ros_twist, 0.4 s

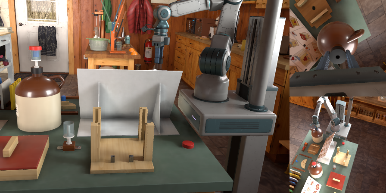R 260 -230 262, 0 -2 -100, -46 -89 1, 43. Base. Camera 523 1143 487, -14 -95 -29, -99 13 5

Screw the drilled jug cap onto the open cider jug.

twist: {linear: {x: 0.000, y: -0.001, z: -0.019}, angular: {x: 0.00, y: 0.00, z: 0.00}}
gripper: {position: 0.033}
cmd_vel: {linear: {x: 0.000, y: 0.000}, angular: {z: 0.000}}
